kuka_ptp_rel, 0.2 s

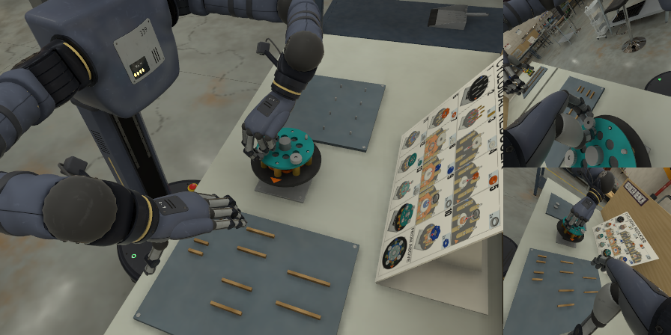R joints 112 65 -101 79 128 -79 -56, 539 -360 192, 0 0 -100, 34 94 0, 96, tips 15 -26 115, 21 119 115, 4 121 117, -12 121 113, -28 117 92. L joints 86 14 -77 79 110 -76 -47, 493 -70 116, 0 1 -100, 36 93 1, 17, tips 15 -30 124, 23 -62 125, 6 -62 125, -10 -42 56, -22 -41 51. Torso joints 641. Base. Camera 830 -570 707, -41 55 -73, 85 51 -9

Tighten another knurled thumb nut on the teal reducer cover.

R: PTP_REL {A1 -0.03, A2 0.07, A3 -0.01, A4 0.10, A5 -0.02, A6 0.07, A7 0.00}
L: PTP_REL {A1 0.73, A2 -6.42, A3 0.03, A4 -11.10, A5 5.20, A6 -12.14, A7 -20.72}
L: GRIP(2.0)
L: SET_thumb({thumb_x -0.8, thumb_y 2.5, thumb_z 0.8})
L: SET_middle({middle_x 0.0, middle_y -1.6, middle_z 0.6})
